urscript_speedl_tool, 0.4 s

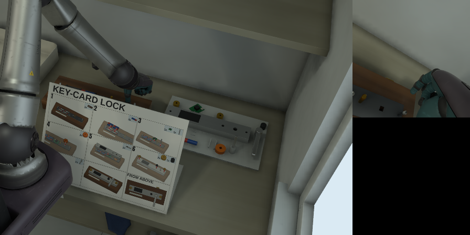R -49 1038 1048, 0 100 0, 45 0 90, 36, tips 15 12 124, 15 81 125, 6 43 74, -10 40 66, -22 39 60. Base. Camera 1938, 7 73 68, 100 -9 0

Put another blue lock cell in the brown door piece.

speedl(in_tool([-0.113, 0.035, 0.015, 0.00, 0.01, 1.17]), a=5)
rq_move(160)
set_thumb([0.000, 0.000, 0.000])
set_index([0.000, 0.000, 0.000])
set_middle([0.000, 0.000, 0.000])
set_ring([0.000, 0.000, 0.000])
set_little([0.000, 0.000, 0.000])
set_base([0.000, 0.000, 0.000])
